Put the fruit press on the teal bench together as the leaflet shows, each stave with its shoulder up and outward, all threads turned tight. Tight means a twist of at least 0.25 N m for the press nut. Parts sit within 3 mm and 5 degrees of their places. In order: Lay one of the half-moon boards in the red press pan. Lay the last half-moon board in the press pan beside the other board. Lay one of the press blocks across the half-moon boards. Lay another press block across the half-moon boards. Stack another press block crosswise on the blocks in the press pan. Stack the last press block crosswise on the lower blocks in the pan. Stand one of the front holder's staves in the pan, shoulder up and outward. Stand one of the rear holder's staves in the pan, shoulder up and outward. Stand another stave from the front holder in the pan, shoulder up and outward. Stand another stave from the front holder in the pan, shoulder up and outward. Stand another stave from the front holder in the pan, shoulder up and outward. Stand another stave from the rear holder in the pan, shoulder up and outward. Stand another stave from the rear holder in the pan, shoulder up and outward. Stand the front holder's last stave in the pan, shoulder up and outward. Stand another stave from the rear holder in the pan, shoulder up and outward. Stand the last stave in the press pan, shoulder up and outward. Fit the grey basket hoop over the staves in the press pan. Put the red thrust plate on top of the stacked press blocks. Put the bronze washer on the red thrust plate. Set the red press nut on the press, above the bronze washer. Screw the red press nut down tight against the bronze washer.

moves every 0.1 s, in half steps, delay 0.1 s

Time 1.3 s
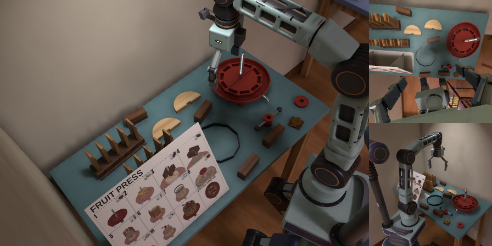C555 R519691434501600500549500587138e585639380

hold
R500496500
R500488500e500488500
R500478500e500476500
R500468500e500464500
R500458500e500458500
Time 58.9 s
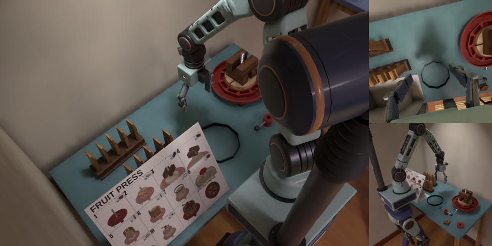C555 R493734440501600501571499571110e539602399

R413518414
R417516418
R426514427e458510492
R443510446
R468506470
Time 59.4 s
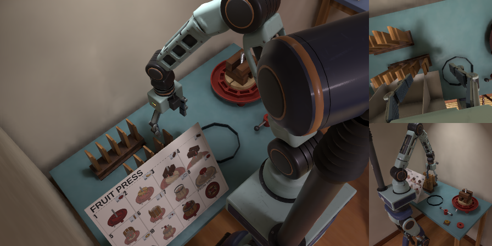C555 R473739421501600500570499571110e526604395

R488502487
hold
hold
hold
R500500500500498500460
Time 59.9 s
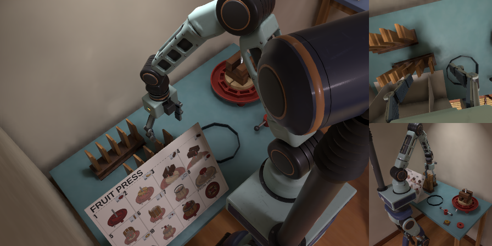C555 R469739417500600500570500571110e523605394

R500500500500500500460
R500500500500500500460
R500500500500500500460
R500500500500500500460
R500500500500500500460
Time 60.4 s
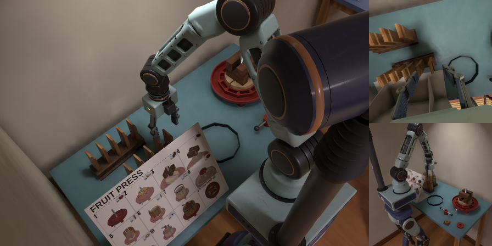C555 R469739416500600500570500571068e523605394

R500500500500500500461
hold
hold
hold
R502508501
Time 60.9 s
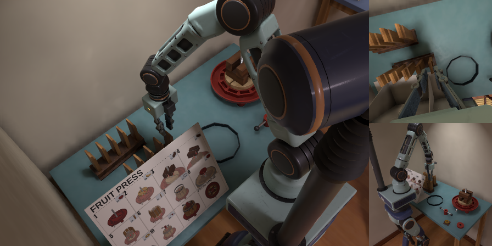C555 R469739416500600500570500571022e523605394

R502522501500498500500
R504532501
R503534503500498500500
R504526501
hold
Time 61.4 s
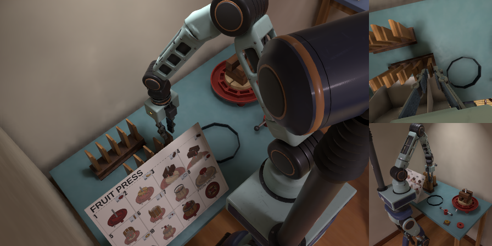C555 R470746417500600500569500572022e521607397

hold
hold
R499500502500500500478
hold
R500500500
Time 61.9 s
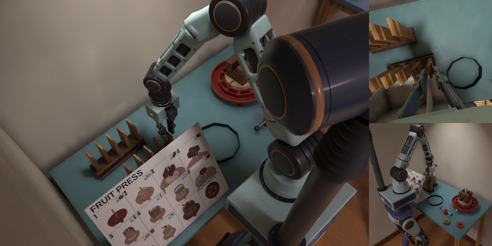C555 R470747417500600500569500573020e520608397

hold
hold
hold
R500486500
R500460500
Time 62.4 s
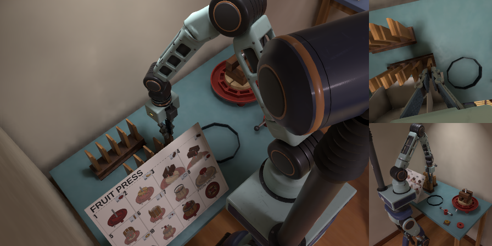C555 R470747417500600500569500573008e520608397

R504432506
R510414514
R527412533500498500500
R546422556500496500500
R563434575498494499500
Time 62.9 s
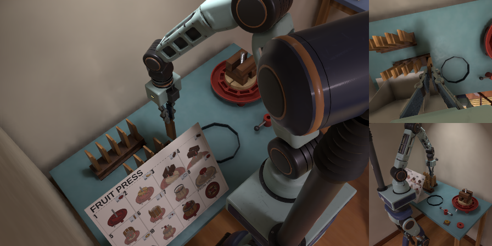C555 R474727422499600501568500573008e530600391

R573446587498492499500
R578456593501492498500
R579456596503494499500
R578458593503494499500
R578456593503492499500
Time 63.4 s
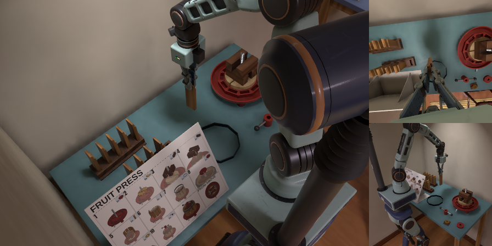C555 R494713445499600500563501577008e543597390

R578456593501492498500
R578458593501494498500
R579458594503494499500
R578456593502494501500e530516536
R579456594502494501500
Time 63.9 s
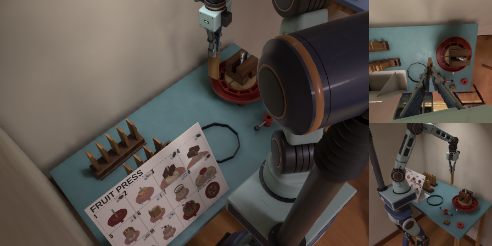C555 R515701470500600500558500582008e550599396

R579458594501492498500
R578462593501492498500
R578470593503494499500
R581490594503494499500
R579518594502492501500
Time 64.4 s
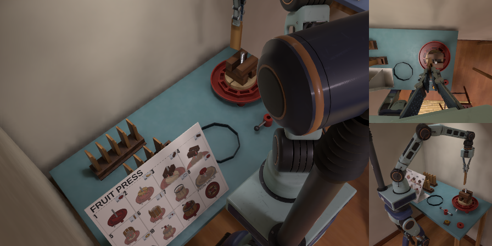C555 R536690496500600500552500585008e557607410

R570554584502494501500
R556584569503496499500
R542608551503496499500
R524618534
R514618515
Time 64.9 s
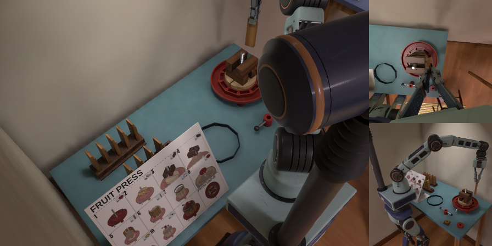C555 R551707513499600499548501588008e562625428

R504606501
R496584488
R488554479e507498498
R488528479
R493510489
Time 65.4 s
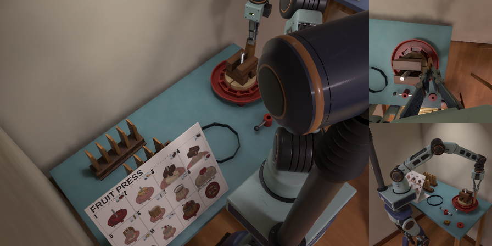C555 R552732513500600501548500588008e564631432

R497502497500498500500
hold
hold
R497502501
R496508501
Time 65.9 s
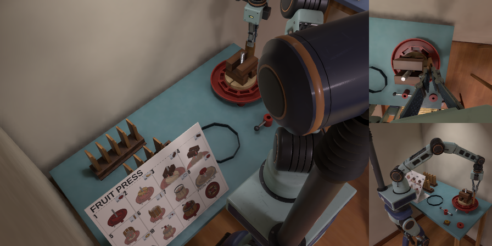C555 R552733512500600501547499588008e564631431

R497516501
R500520500
R500522500
R502522501499500502500
R502516501
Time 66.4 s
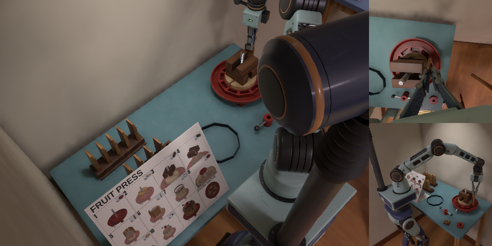C555 R551738512500600500547500588008e564632433

R501508503
R498504499
hold
R500502500500500500500
hold
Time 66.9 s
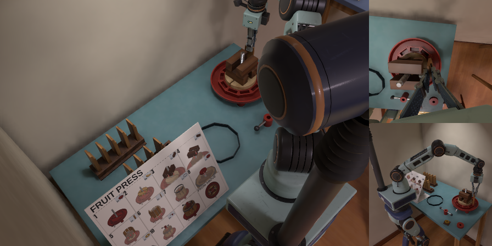C555 R551739512499600500547500588008e564634433

hold
R500502500500500500510
R500502500500500500505
hold
hold
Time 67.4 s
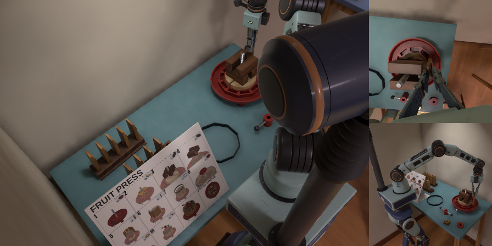C555 R551740512499600500547500588013e564634434

R500496500
R496474499
R488448492
R461432473500502500500
R431436455498506499500
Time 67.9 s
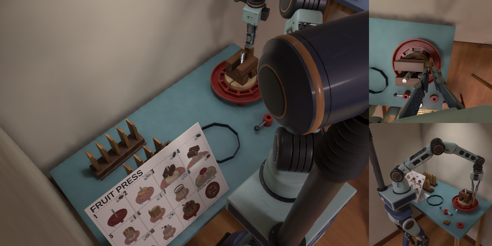C555 R549732511499600500547500588013e564631432

R409460440498508499500
R397486430500508500500
R394506427500508500500
R391512425498508499500
R392514428498508499500
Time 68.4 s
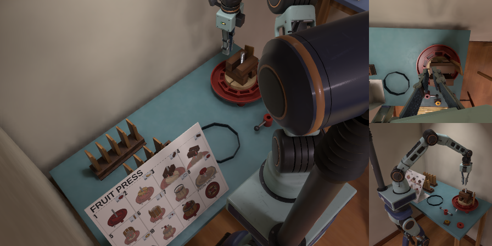C555 R524726493500600501554500584013e553617421

R394514429497508501500
R394514427499508502500
R394516427500508500500
R392516426498508499500
R394516427497508501500e452502485
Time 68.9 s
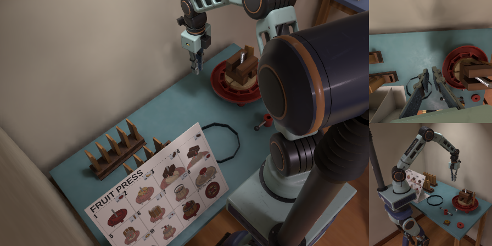C555 R498730476500600501559499580013e538613414

R394516429499508502500e452506485
R392516426499508502500
R391516425500508500500
R392514426500508500500
R392514426499508502500
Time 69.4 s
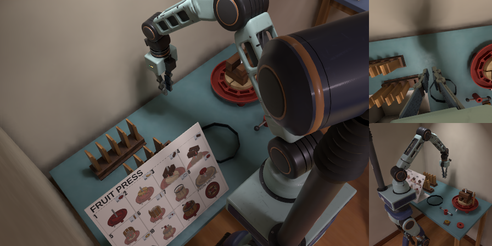C555 R466735454501600500566499575013e523615409

R396516429499508502500
R396516429499508502500
R399514431500508500500
R423510448500506500500
R449508465
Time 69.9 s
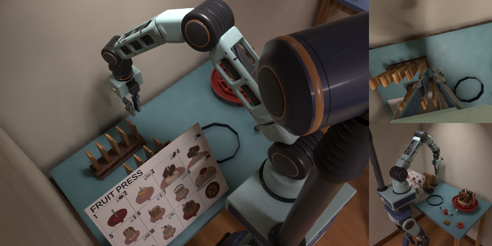C555 R438739435501600500571499570013e505622402

R476504483499502502500
R493502495
R500500500
hold
R500502500499500502509
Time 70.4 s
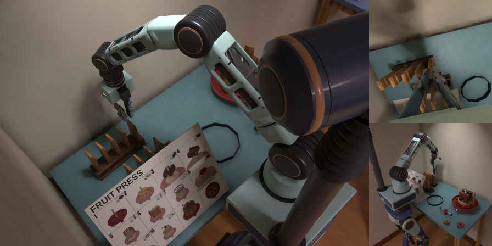C555 R433739432500600500572500569013e501624401

R500514500
R500528500500498500500
R498534499
R498530499
R498516499
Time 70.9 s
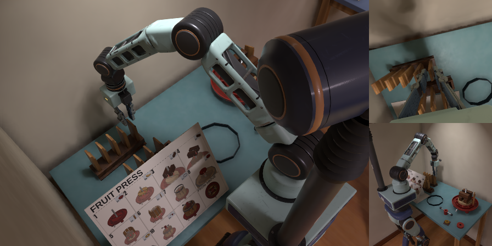C555 R433745432500600500572500570022e499627402

R500506500
hold
hold
R500500500500500500478
hold
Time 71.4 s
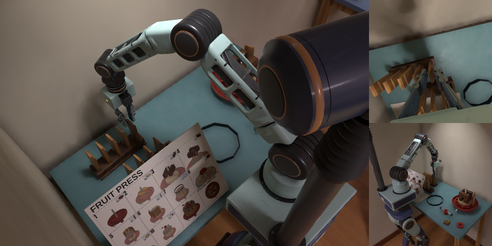C555 R433747432500600500572500570022e499628402

hold
hold
hold
hold
R500486500
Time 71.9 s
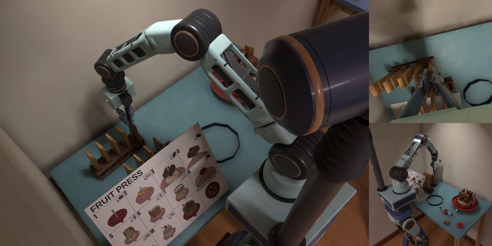C555 R433747432500600500572500570008e499628402

R500460500
R505434504500498500500
R514414514500496500500
R537418534500490500500
R564442559500484500500
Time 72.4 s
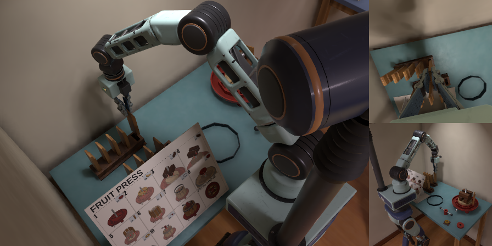C555 R435731434500600500570500571008e503621400

R585468577500478500500e563476533
R595484584500476500500
R598492588501474498500
R595494584501474498500
R594492584501476498500
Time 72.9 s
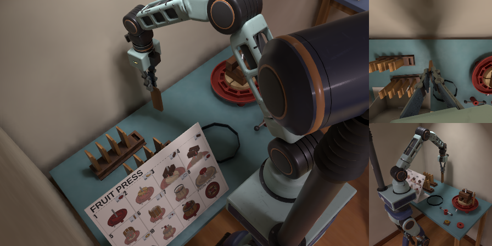C555 R459725455499600500553500585008e520615407

R595492584500476500500
R598494588500474500500
R598494588501474498500
R595494584503474499500
R595494584503476499500
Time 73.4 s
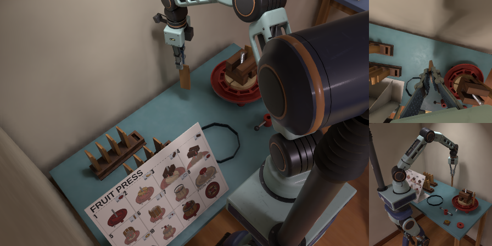C555 R485723478500600500532500595008e534616416

R597494585503476499500
R595494586500474500500
R597496587500474500500
R597502587503476499500
R597510585503476499500
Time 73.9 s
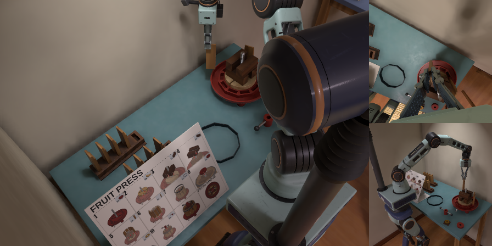C555 R511721501499600499508501600008e546623425

R597518585503474499500
R589528574503476499500
R579538553503480499500
R555540524503486499500
R525534494
